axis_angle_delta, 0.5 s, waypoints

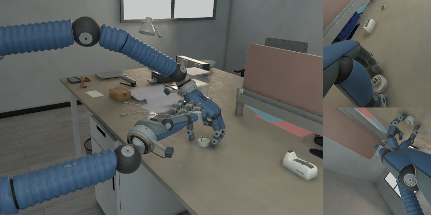R 834 339 352, 17 52 83, 25 79 -55, 45, tips 92 165 119, 46 229 155, 8 245 162, -31 231 155. L 896 599 27, 0 0 -100, -99 16 0, 71, tips 26 -26 198, 42 -123 200, 11 -123 200, -18 -65 107. Camera 968 -557 625, -21 91 -37, 97 23 2

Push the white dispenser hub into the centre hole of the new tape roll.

right position: 0.1 0.0 0.0; rotation: -0.09 0.99 0.14 0.3; gripper: 4.6; thumb: 0.1 -0.1 0.1; index: 0.0 0.0 0.0; middle: 0.0 0.0 0.0; ring: 0.0 0.0 0.0
left position: 0.5 -0.1 -0.3; rotation: 0.22 0.52 0.82 0.5; gripper: 6.5; thumb: 0.0 -0.4 0.0; index: 0.0 0.2 0.0; middle: 0.0 0.2 0.0; ring: 0.0 0.0 -0.1
